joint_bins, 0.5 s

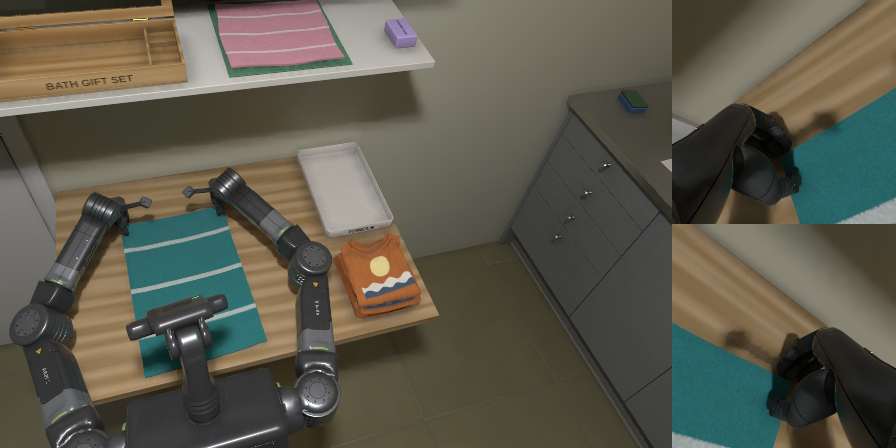R joints 112 17 -79 51 -114 69 -143, 789 -128 17, 0 5 -100, 100 0 0, 33, tips 15 24 124, 21 72 125, 4 71 125, -12 70 122, -27 72 109. L joints 107 19 -68 57 57 -75 37, 777 135 16, 0 -5 -100, -100 -2 1, 32, tips 15 -24 124, 21 -70 125, 4 -71 125, -13 -69 122, -28 -71 110. Torso joints 86. Base. Camera -282 -35 1244, 58 -26 -77, -31 -95 9

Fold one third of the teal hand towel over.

128 130 127 132 128 130 130 46 129 135 126 128 123 127 128 124 127 128 126 128 128 126 128 127 130 128 133 127 127 131 0 131 107 120 127 140 125 129 135 127 128 130 128 128 129 128 128 128 128 128
